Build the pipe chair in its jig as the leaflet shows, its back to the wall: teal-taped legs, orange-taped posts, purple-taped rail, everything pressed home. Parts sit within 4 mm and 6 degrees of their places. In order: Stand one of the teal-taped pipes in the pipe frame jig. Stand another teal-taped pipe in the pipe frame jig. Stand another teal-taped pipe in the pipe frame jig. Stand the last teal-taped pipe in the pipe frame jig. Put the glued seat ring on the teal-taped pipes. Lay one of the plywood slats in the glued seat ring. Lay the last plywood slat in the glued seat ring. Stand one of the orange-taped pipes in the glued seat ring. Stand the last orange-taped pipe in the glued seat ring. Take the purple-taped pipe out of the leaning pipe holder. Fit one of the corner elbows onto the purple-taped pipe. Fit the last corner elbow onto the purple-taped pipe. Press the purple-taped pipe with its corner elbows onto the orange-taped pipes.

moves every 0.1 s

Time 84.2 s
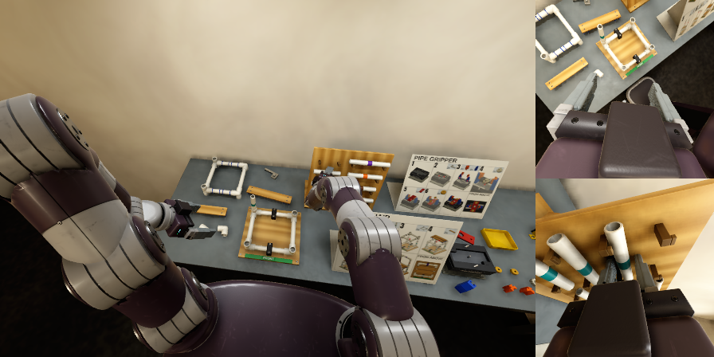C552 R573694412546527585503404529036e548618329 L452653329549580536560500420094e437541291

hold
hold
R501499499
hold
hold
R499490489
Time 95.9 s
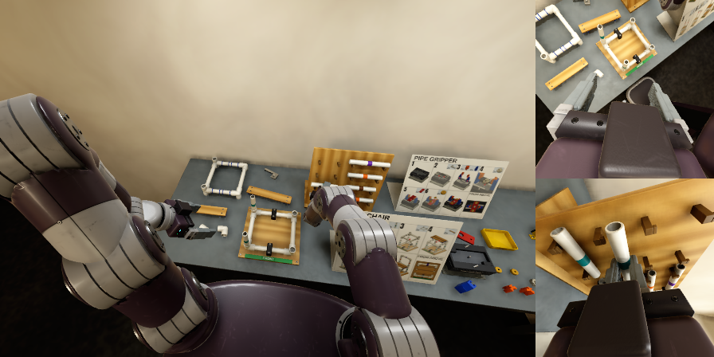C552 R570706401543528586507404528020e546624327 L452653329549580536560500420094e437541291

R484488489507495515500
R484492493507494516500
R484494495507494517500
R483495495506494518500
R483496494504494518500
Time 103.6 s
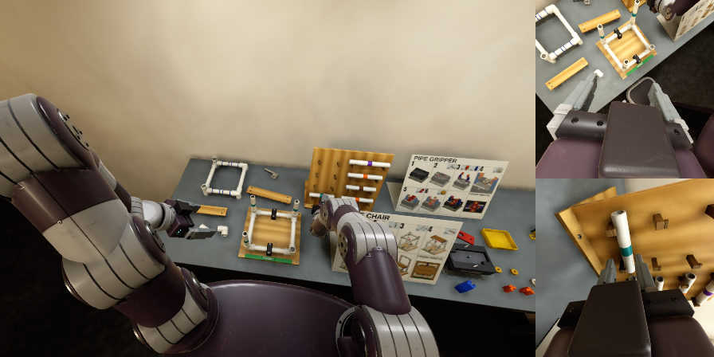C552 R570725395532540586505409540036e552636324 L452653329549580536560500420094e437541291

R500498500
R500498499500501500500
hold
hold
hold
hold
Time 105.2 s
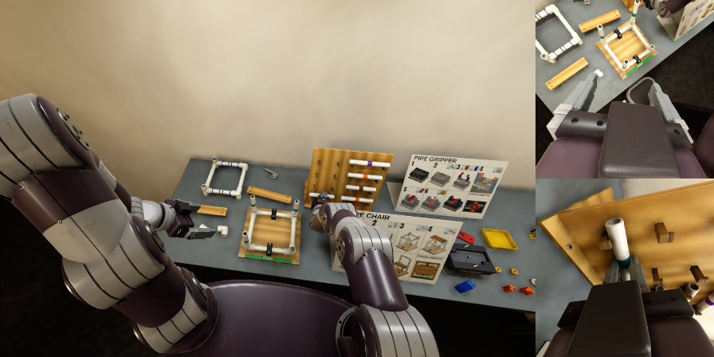C552 R571727402533539586505408540020e552642324 L452653329549580536560500420094e437541291

hold
hold
hold
R498489489
R494479480500499501500
R480471479502497504500
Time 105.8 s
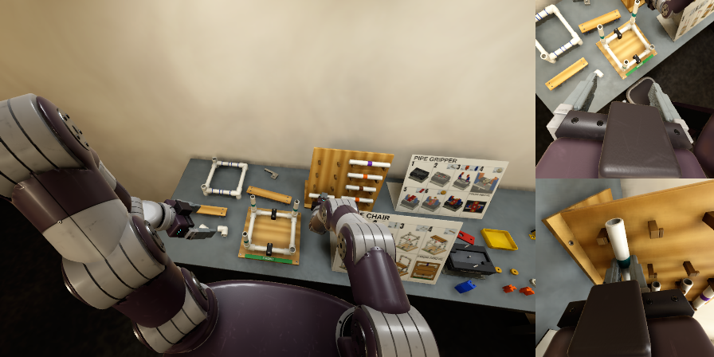C552 R570723398532540586505409540020e551635325 L452653329549580536560500420094e437541291

R467467484504494507500
R458465487505492509500
R455465489505491511500
R453466488505491512500
R453468486504490514500
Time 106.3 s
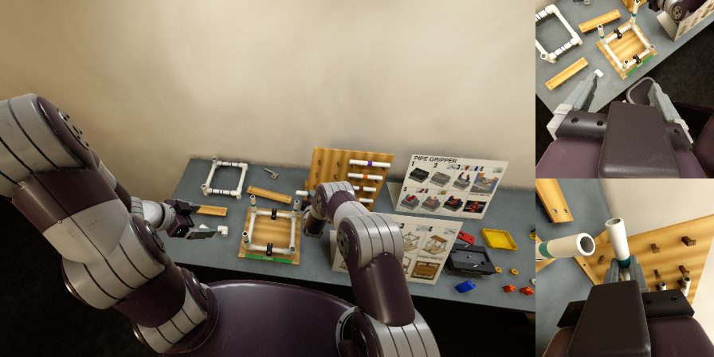C552 R549706391514537592516407534020e542617324 L452653329549580536560500420094e437541291

R455471483504490516500e484474497 Le500500499
R458473480503490517500
R462477478502491517500
R466482476501492518500
R471486476500493518500
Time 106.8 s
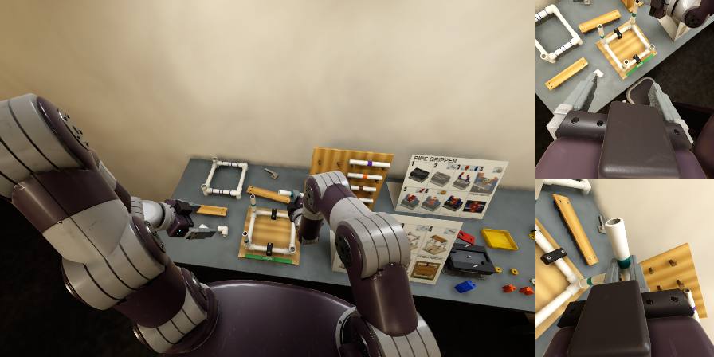C552 R527693380489533594537414535020e535605322 L452653329549580536560500420094e437541291

R477489475499494519500
R483494475498495519500
R488497476497496519500
R493499477497497519500
R498502477497499519500
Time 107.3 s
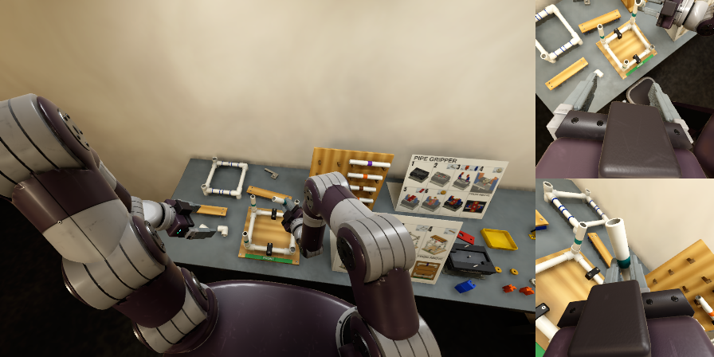C552 R519690368471530591561432542020e535604319 L452653329549580536560500420094e437541291

R504505479496500519500
R508507482496502519500
R513509484496503519500
R516511486496504518500
R519512487496505517500
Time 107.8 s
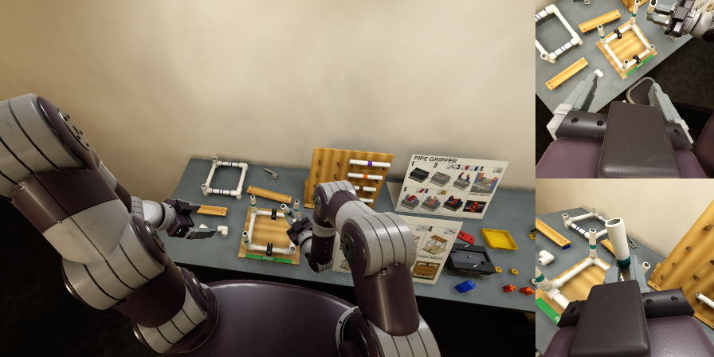C552 R523694359465525590581460543020e542612320 L452653329549580536560500420094e437541291

R522513488496507517500
R523515488496507517500
R522517486496507517500
R514521477497505516500
R504523467497502514500
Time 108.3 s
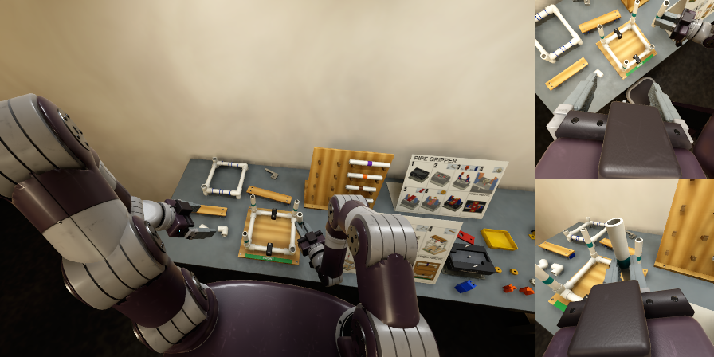C552 R533704352468521592593491534020e552626318 L452653329549580536560500420094e437541291

R490523462498498509500
R481523463499495504500
R485523475500495502500
R494523489
R500514497
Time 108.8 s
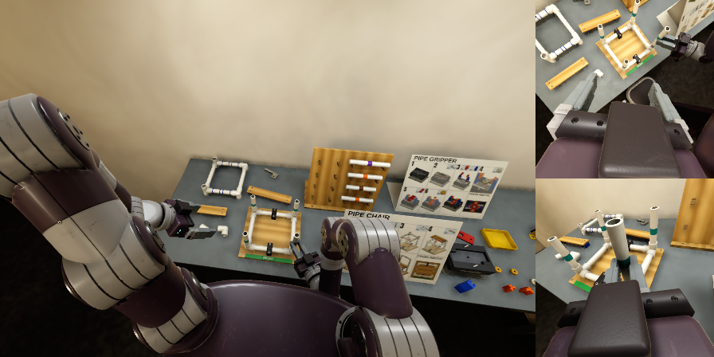C552 R528716338462519590592500539020e550642312 L452653329549580536560500420094e437541291

R501504499
hold
hold
hold
hold
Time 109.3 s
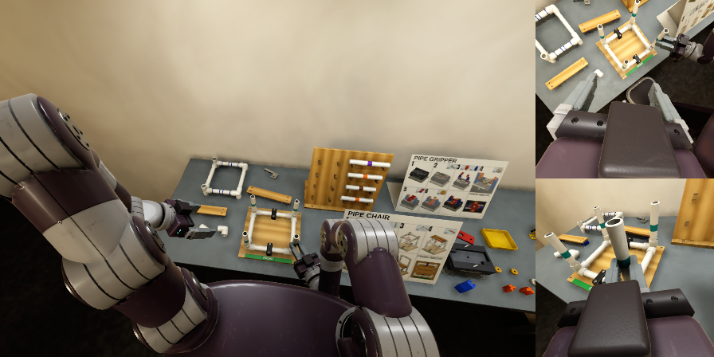C552 R528717338462520590592500539020e550643312 L452653329549580536560500420094e437541291

hold
R499504499500500499500
R498509499
R499512499
R500513499
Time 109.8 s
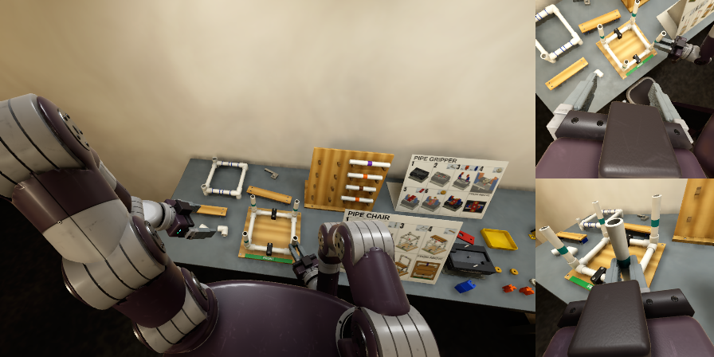C552 R528722338462520590592499539020e549646311 L452653329549580536560500420094e437541291

R501512499
R500511499
R500510499
R500507499
R500506499
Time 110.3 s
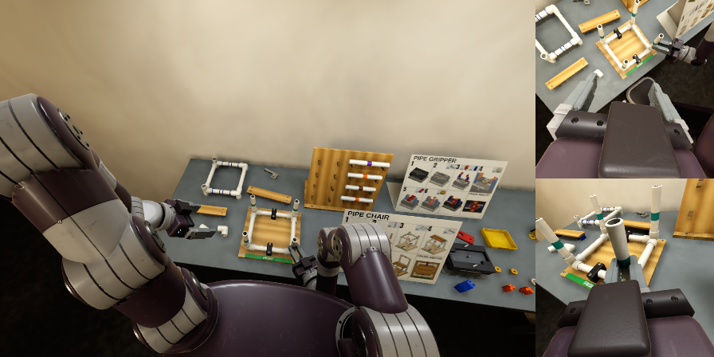C552 R527726338462519590592499539020e549650310 L452653329549580536560500420094e437542292

hold
hold
R500502499
R500499499
hold
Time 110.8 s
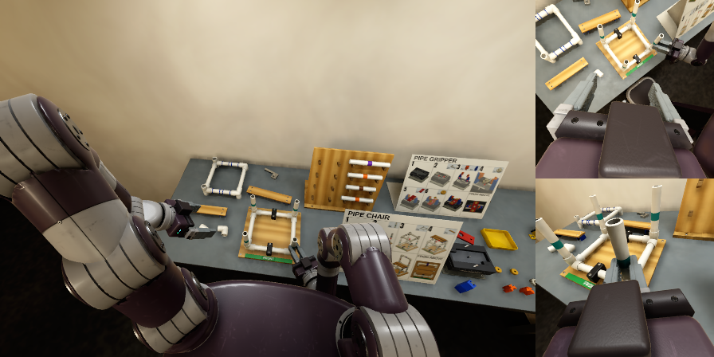C552 R528725337462519590592499539020e549650309 L452653329549580536560500420094e437541291

hold
hold
hold
R500499499499500499516
hold
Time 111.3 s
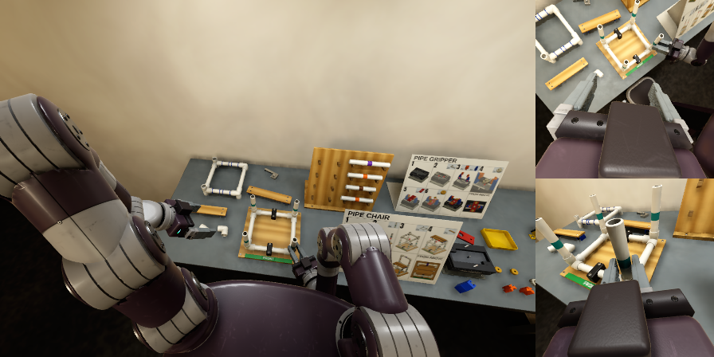C552 R527725338462520590592499539036e548650309 L452653329549580536560500420094e437541291

hold
hold
R502499497 L500500501500499500478
R507497487 L495504512501496502500
R513493477500499500500 L489510525501491503500
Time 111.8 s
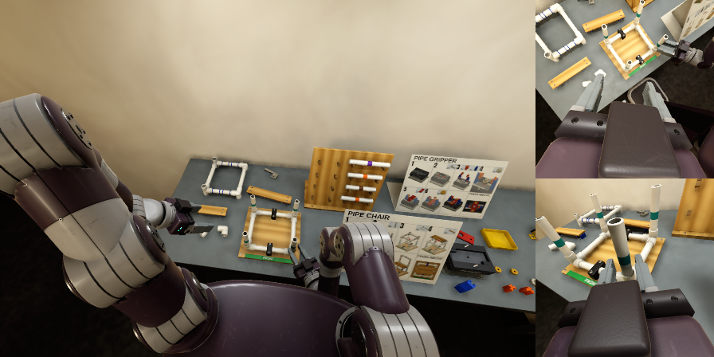C552 R529725334462521590592499539036e550649309 L450654333546580539563501422072e437542292

R522483476498496498500 L487517535499487503500
R529472480495493495500 L486521541497483503500
R533465482493490493500 L489524542496482503500
R534463483493489492540 L493525540496481502500
R533463483493489492540 L495523543499481501500
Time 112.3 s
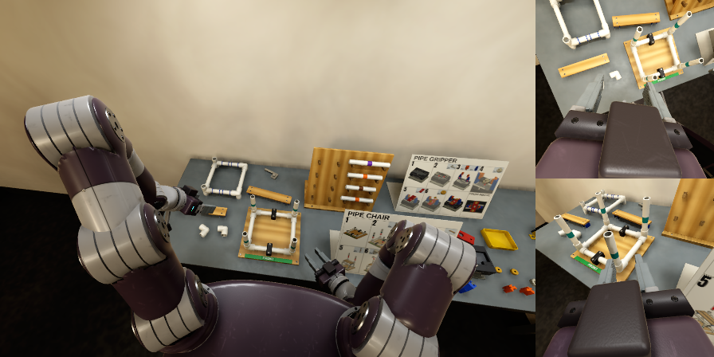C552 R544709324454536581586494551036e588631302 L444667355531584545583499445072e435551308

R533463483492489492540 L496521547501480500500
R533463484492489492540 L497522549502480500500
R533464484492489492540 L498522548503481500500
R533465484492489492540 L499521546503481500500
R534464483491490492518 L501521544503480500500
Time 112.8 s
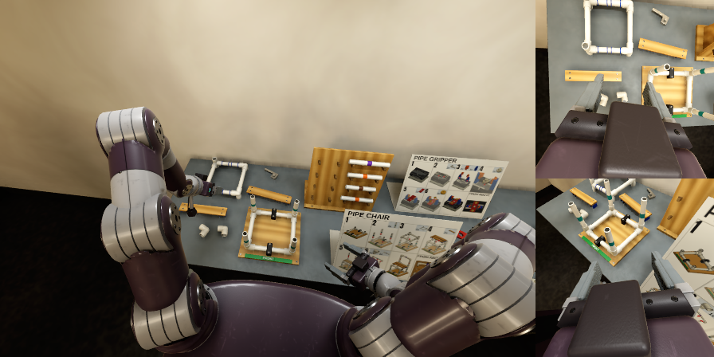C552 R561690316447554565574492567094e606595287 L444679380514582555597499476072e441565324

R534464483491490492500 L502523539501480500500
R534464484491489492500 L503525534500481499500
R534464484491489492500 L506526532499481497500
R535464484491490492500e493470492 L509526531499481496500e519536510
R535464484491490492500e483456486 L511525527498482495500
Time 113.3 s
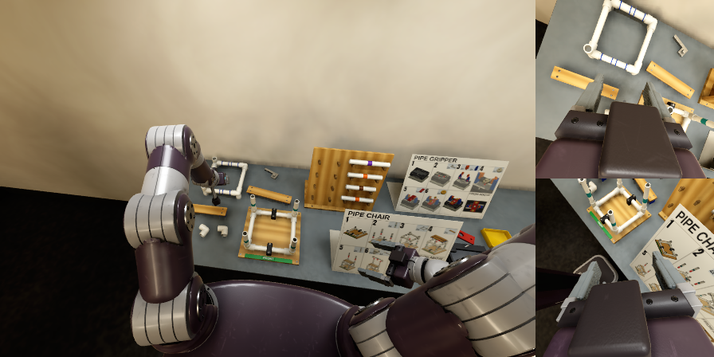C552 R579671308446571545560494580094e603563277 L447692399499583556599494511072e450581334

R535464483491490492500 L514523519496484494500
R534463483491490492500 L513523503491489495500
R532465484491491493500 L512524487486493495500
R527471487493492494500 L511522480483493495500
R520479490495494495500 L511520478483493496500
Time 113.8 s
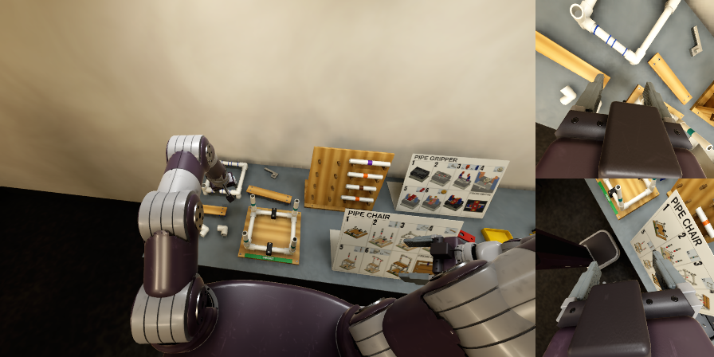C552 R595653300450583527546499589094e591547270 L454704397499594535594490531072e455592338

R511489495 L510518478483493497500
L510517478483493497500
L509515478482493498500
R499499499 L509513480483492499500
L512514494488489499500
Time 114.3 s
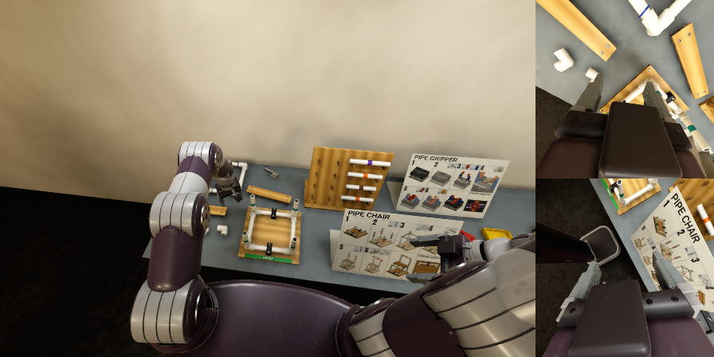C552 R597652299451584525544500590094e590546269 L459713386499600505588498547072e458600341

L515516510494486499500
L513514515497487499500
L509510512498490500500
L505504507500495500500
hold
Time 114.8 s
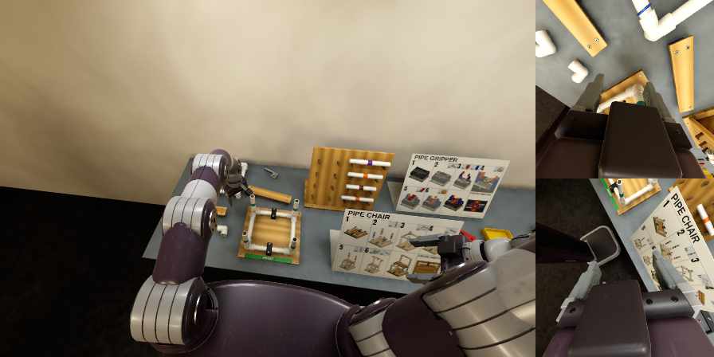C552 R597652299451584525544500590094e589546269 L464719392499600500579501561072e462612343

hold
hold
hold
hold
R498499500 L498500500
R498499500
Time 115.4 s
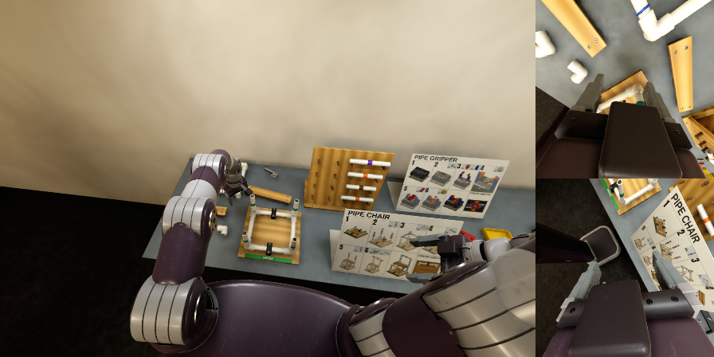C552 R597652299451584525544500590094e589546269 L464719392500600500579500561072e462612343

hold
hold
hold
B504505500
B512515500
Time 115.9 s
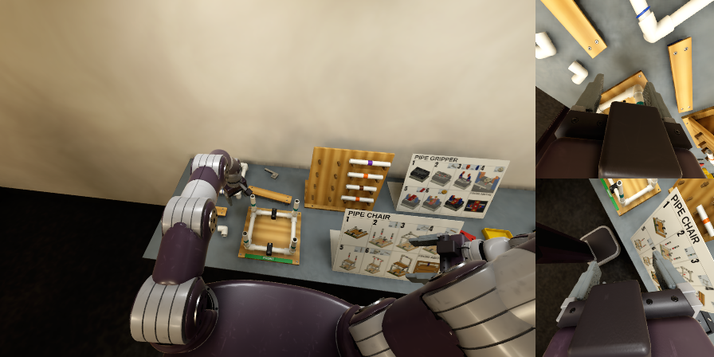C552 R596652300451583525544500590094e589546270 L463718393499600501579500561072e461612344

R497499501 B520525500
B526534501
L496502503 B532542501
B537547500
B539550500
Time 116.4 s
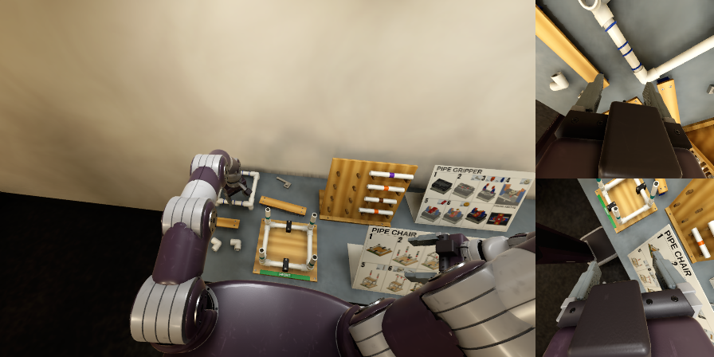C552 R596652300451584525544500590094e592546267 L464719393500600500579500561072e464613341

B539551501
B538549501
B535544501
B530538501
B523530500
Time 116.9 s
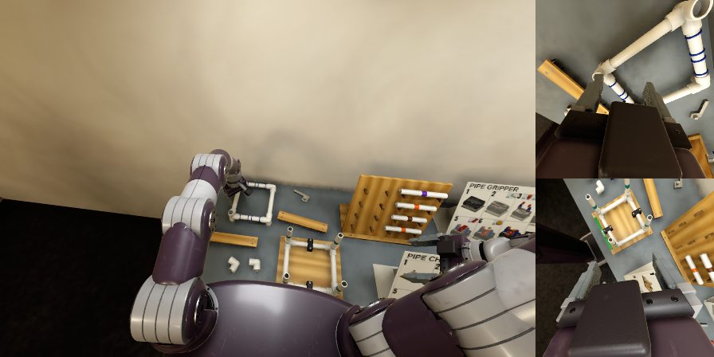C552 R597652299451584524544500590094e592546266 L465719392500600500579500561072e464612341

B515520500
B507509500
hold
hold
hold
